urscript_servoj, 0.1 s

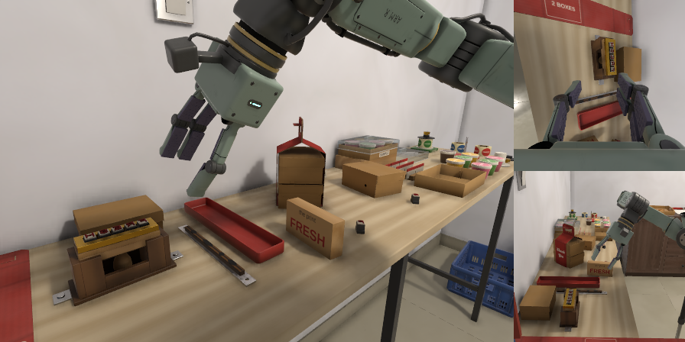R joints 33 109 -69 123 -94 80 3, 644 281 198, 48 32 -82, 87 -3 49, 60. Torso joints 617. Camera 303 416 291, 79 -55 -27, -58 -82 0
servoj([0.5701, 1.8963, -1.2033, 2.1420, -1.6336, 1.3913, 0.0537])
rq_move(127)
set_torso([0.617])

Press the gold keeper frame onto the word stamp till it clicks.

halt
